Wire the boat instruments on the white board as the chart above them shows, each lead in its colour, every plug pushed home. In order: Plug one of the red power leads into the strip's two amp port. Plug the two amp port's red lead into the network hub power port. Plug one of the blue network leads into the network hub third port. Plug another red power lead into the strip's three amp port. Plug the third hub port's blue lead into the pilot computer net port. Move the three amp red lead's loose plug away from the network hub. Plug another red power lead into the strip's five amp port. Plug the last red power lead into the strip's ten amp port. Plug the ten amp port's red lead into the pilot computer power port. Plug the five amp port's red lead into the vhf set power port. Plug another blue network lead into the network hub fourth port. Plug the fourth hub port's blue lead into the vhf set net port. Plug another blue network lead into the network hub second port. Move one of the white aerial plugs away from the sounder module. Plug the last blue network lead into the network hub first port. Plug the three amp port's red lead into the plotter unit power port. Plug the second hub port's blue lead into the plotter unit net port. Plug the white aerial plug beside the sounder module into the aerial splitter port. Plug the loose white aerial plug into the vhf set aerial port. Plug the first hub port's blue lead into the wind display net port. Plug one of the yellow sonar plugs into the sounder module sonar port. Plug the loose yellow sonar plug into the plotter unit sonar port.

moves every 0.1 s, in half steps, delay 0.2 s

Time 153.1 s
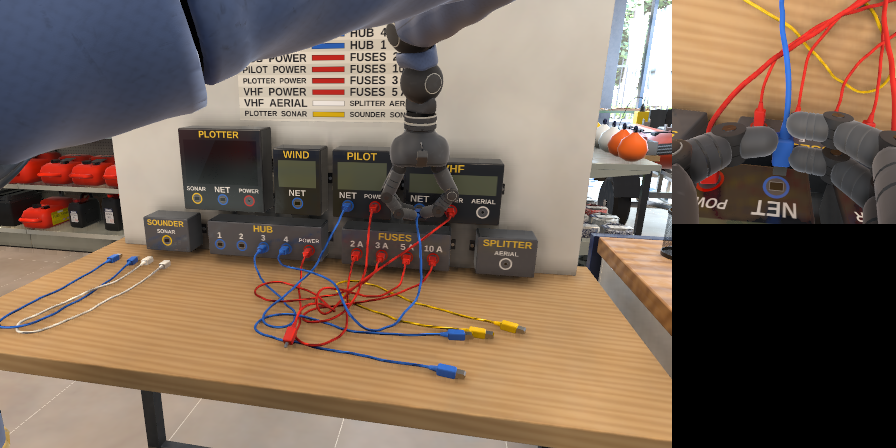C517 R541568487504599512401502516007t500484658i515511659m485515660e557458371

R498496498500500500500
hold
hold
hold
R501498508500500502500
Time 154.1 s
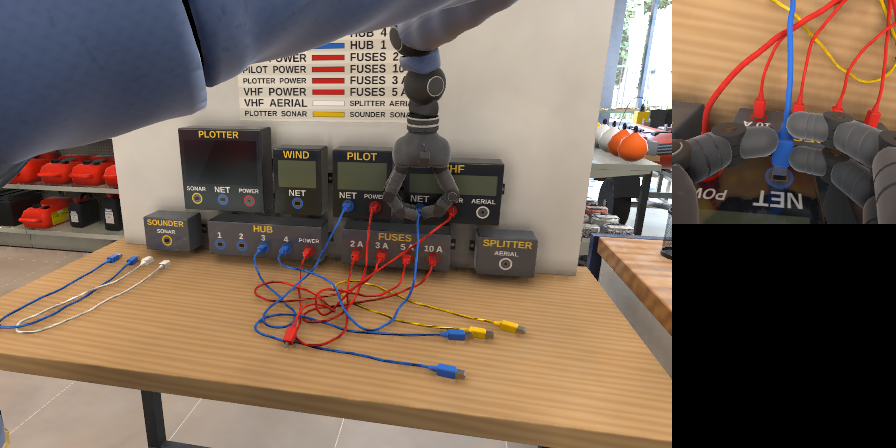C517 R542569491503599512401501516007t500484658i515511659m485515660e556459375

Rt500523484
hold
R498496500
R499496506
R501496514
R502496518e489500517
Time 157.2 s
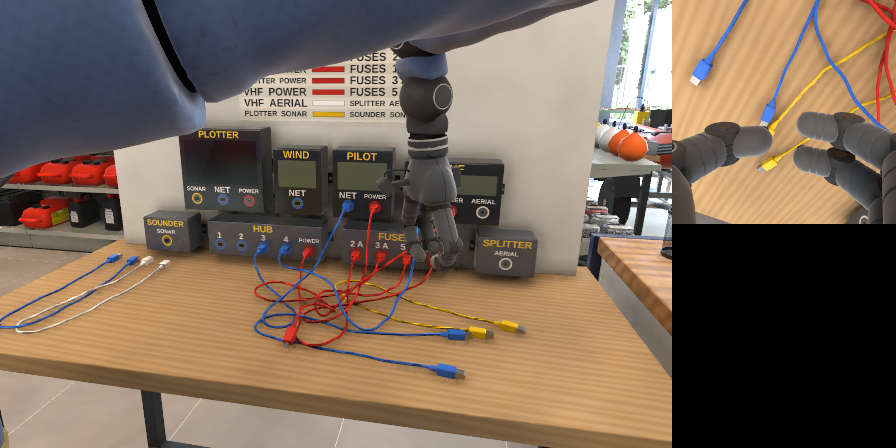C517 R539574432511599502484500599017t500479659i515519660m485519660e571464337

R493540416498544500500
R494534430498534500500
R495528444498524500500e508526459
R496522458498516500500
R496510478498508500500
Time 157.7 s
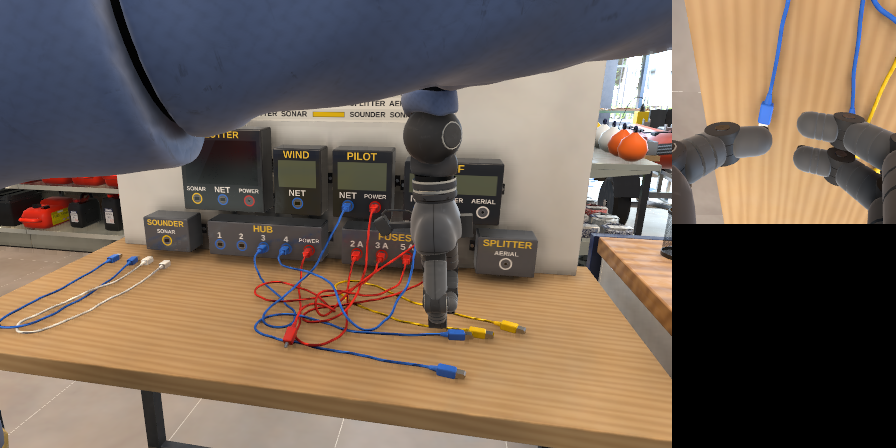C517 R538585410509600497526500596017t500479659i515519660m485519660e576476320

R497502492
hold
hold
R500520498t500497500i500503500m500504500
R500544498
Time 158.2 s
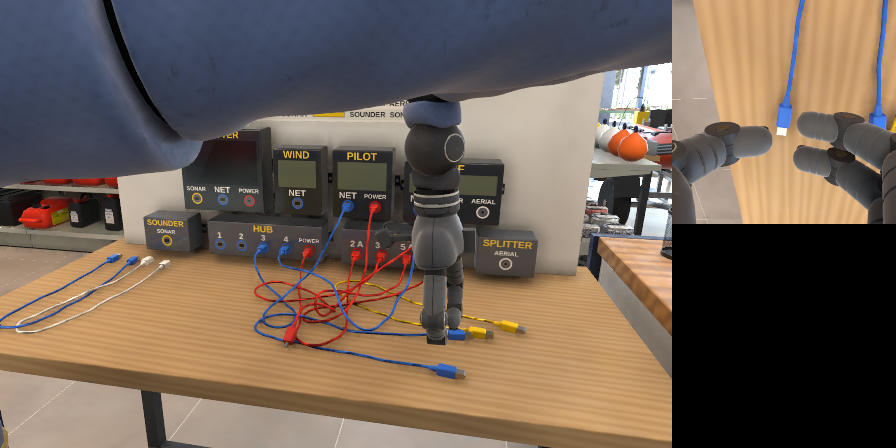C517 R538588406509600496531501595017t500479659i515519660m485519660e577478317

R500558498
R498556500
R498544500e502516504
R498528498e502508498
R496512498e502506496
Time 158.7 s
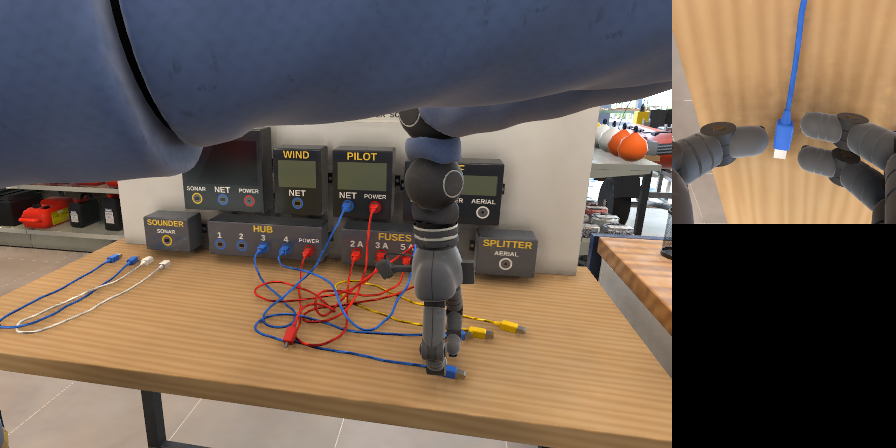C517 R538601406509599495531502595023t500476659i515522660m485523660e577482319

Re501506492
hold
hold
R498500500t500506500i500495500m500496500
R496500500t500507500m500495500
Ri500495500m500495500
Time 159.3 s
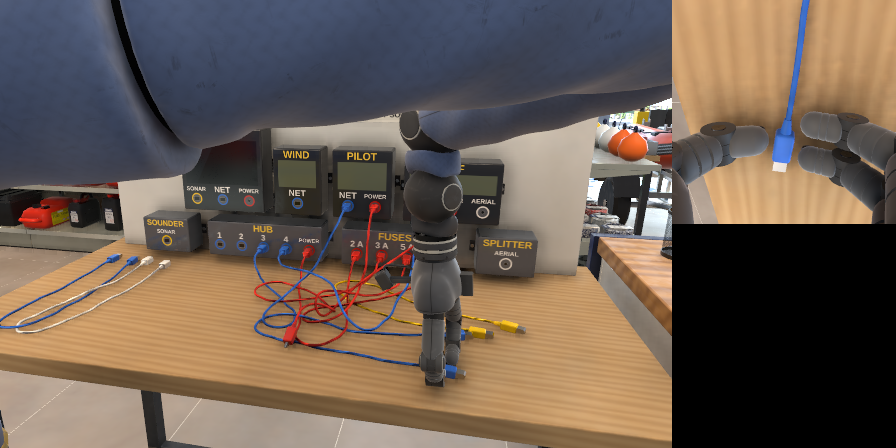C517 R538604406509600496531501595023t500476659i515522660m485523660e577482320

Rt500504500i500494500m500495500
R498498498i500495500m500495500
Rt500498500i500494500m500500499
Rt500503498i500496498m500496498
Rt500513492i500489494m500488494
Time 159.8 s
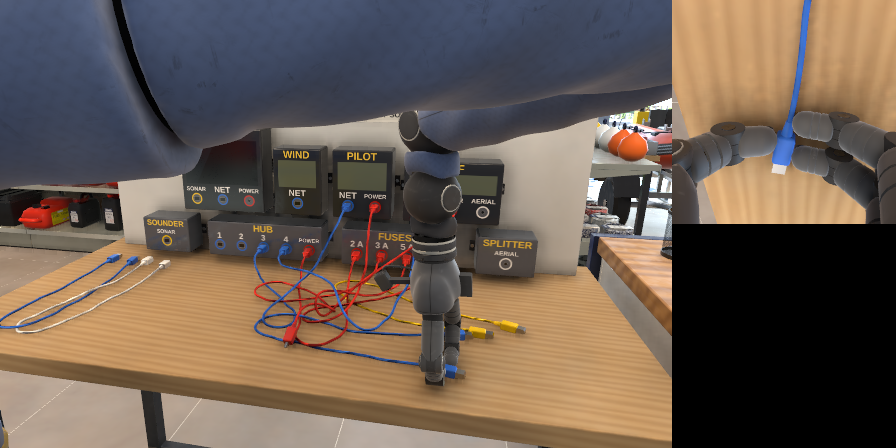C517 R538604406509600496531501595010t500483659i515515661m485517661e577482321

Rt500521486i500484489m500482490
Rt500522485i500482488m500480489
Rt500522485i500482489
hold
hold
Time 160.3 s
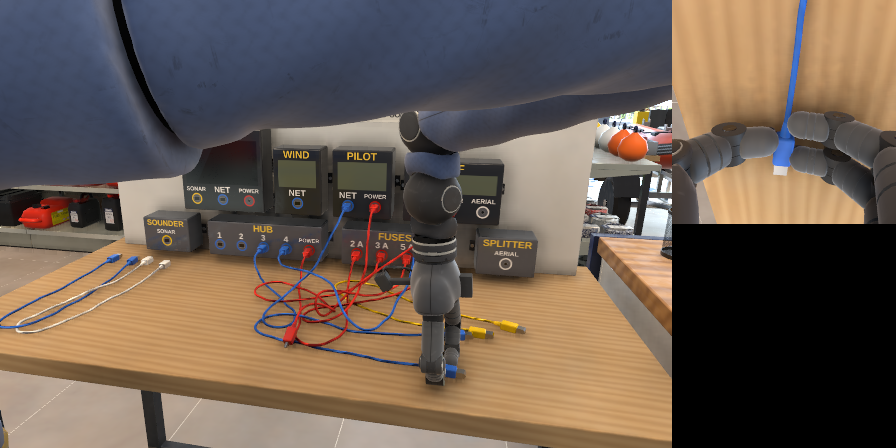C517 R538604406509600496531501595007t500484658i515512659m485516660e577483321

R496474498t500522485
R492452497500498500500
R467442491500494500500e499484490
R436444486500488500500e498476502
R406454482500482500500e491470531
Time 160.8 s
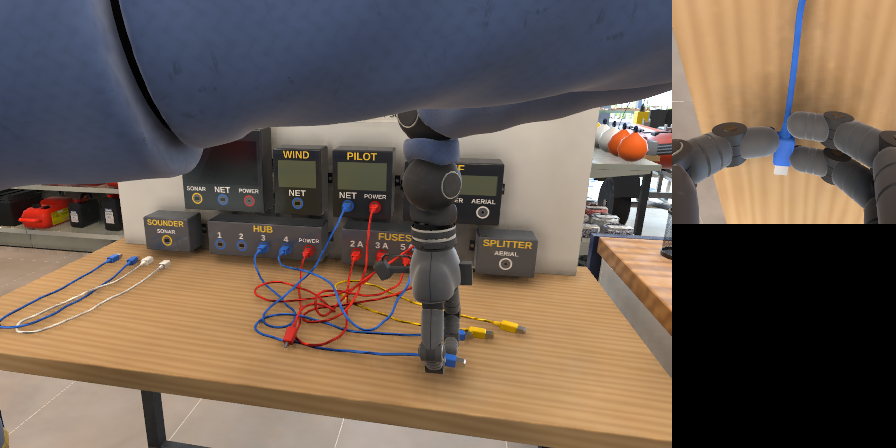C517 R537598406509600496530501595007t500484658i515512659m485516660e577482319

R384470486498478500500e489466557
R373482497498474500500e482464588
R370490507498470500500e473458609
R371494515498468502500e461456622
R371496519498468502500e453462629
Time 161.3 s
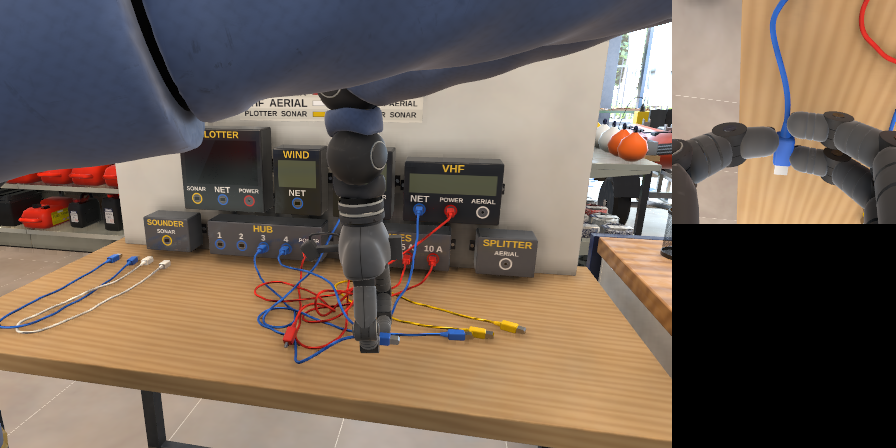C517 R510590404510599498511501599007t500484658i515512659m485516660e574472332

R371498521498466502500e445466631
R372498525498464502500e436472634
R372500525498462502500e425478633
R372498525498462502500e419482628
R372498525498460502500e410486622
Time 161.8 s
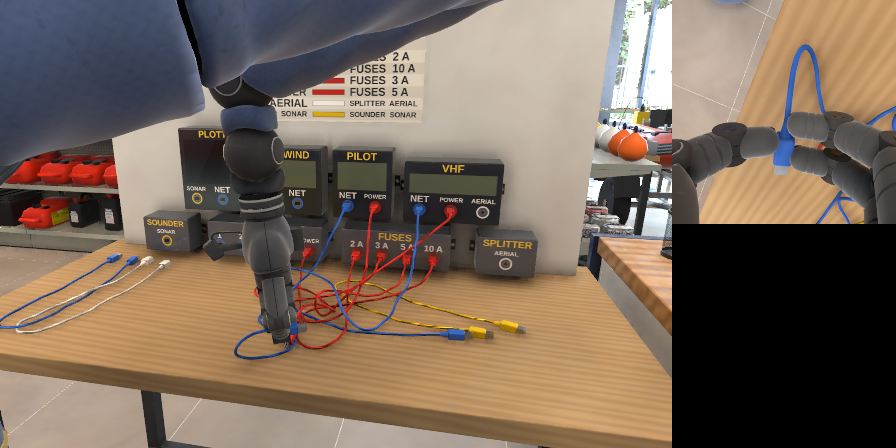C517 R476589410511599500480502598007t500484658i515512659m485516660e559460369

R372498527500460502500e406488615
R372500529500460502500e397494609
R379498539500458502500e398496595
R395496563498458502500e414500574
R419496587498460502500e436506552
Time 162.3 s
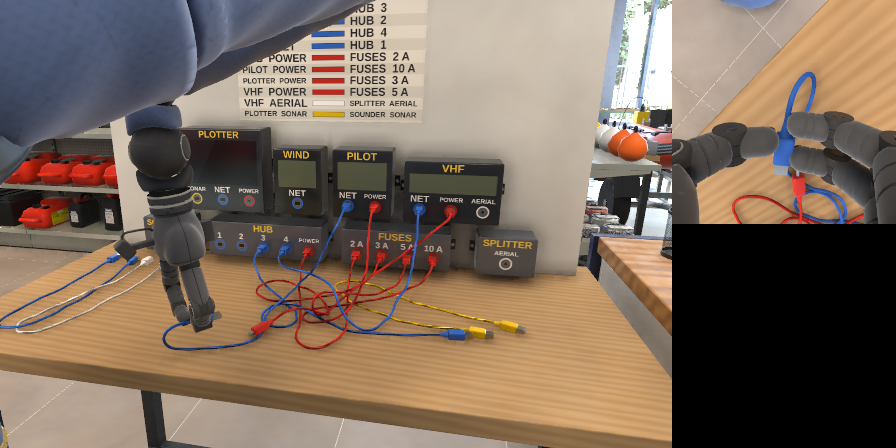C517 R443590418511599503446503584007t500484658i515511659m485516660e532454405

R455494608500462502500e466508527
R489494621502462502500e493504507
R509494626502462502500
R517492627502464500500
R517492627502466500500e495508507
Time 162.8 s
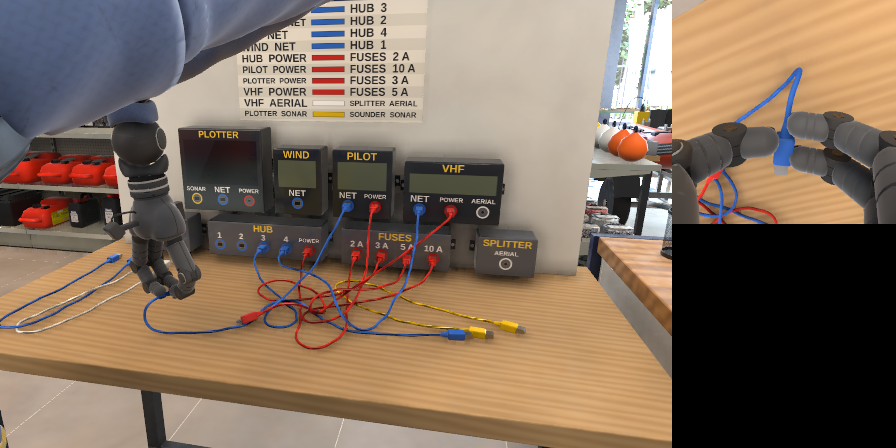C517 R430589445509599505420504559007t500484658i515511659m485516660e515453418

R517492629502468500500e489502509
R519492627504470500500e483502512
R521494625504472500500e479506516
R521498623504474500500e476512520
R522506616504478500500e472518525
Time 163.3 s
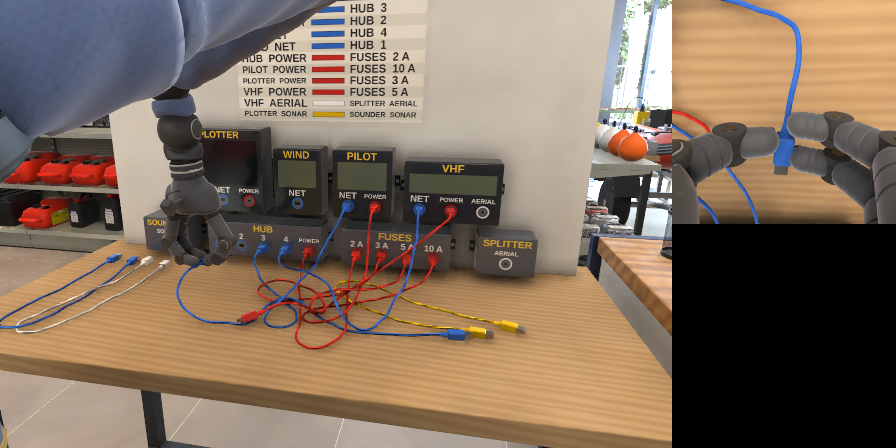C517 R435588478507600507406505533007t500484658i515511659m485516660e512454421

R519518599502482498500
R517526581504486500500
R513530559504492500500
R512526541
R506514522
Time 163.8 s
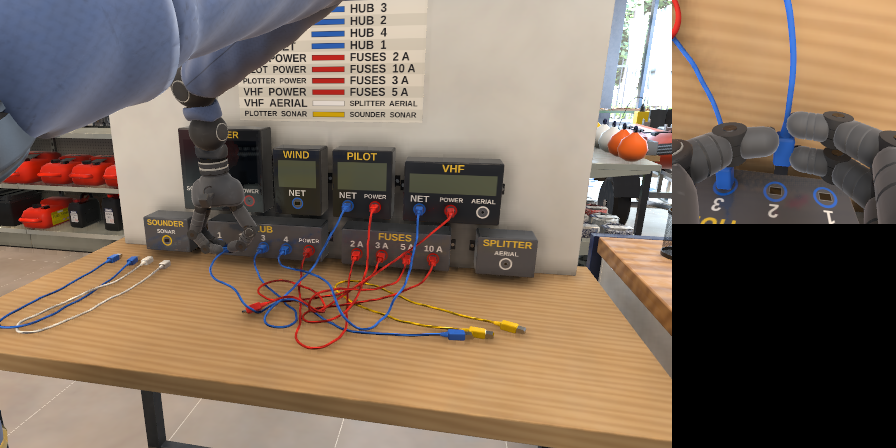C517 R440592505506600508401505516006t500484658i515511659m485516660e504458427

hold
R500498498
hold
hold
hold
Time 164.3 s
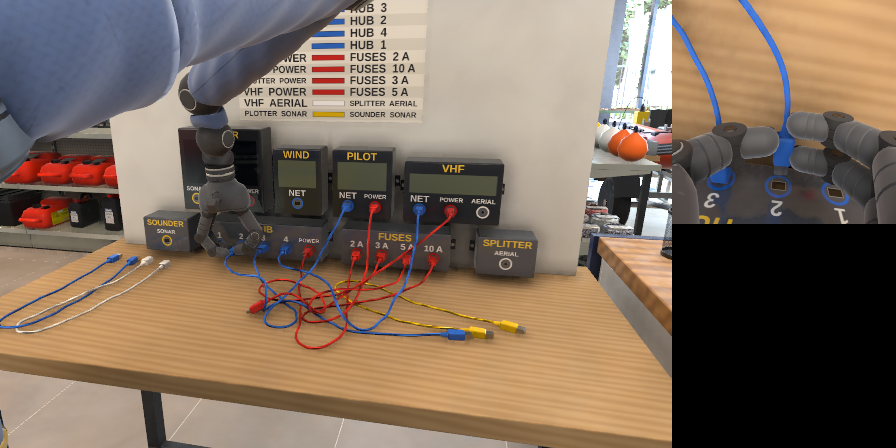C517 R441595509506599509401505516006t500484658i515511659m485516660e503462429

R498498500
R498500500
hold
hold
hold
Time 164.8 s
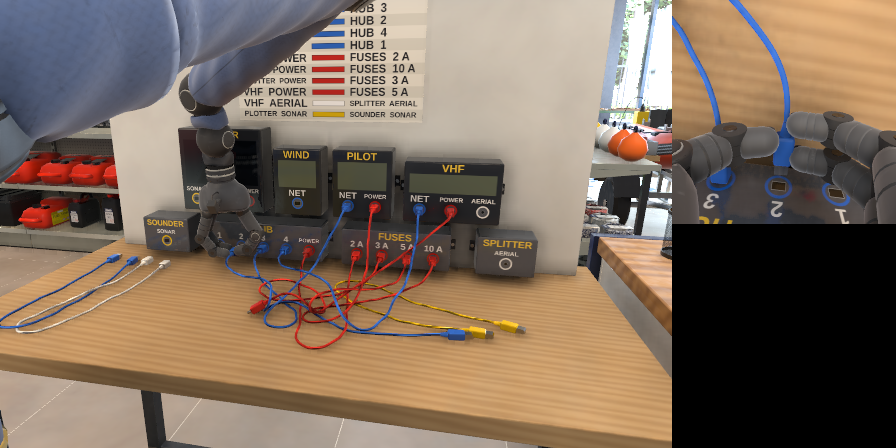C517 R441596509506599509401505516006t500484658i515511659m485516660e503462429

R499496510500502500500
R502496520e485504509
R502498524502502500500
R502498520
R501498510
hold
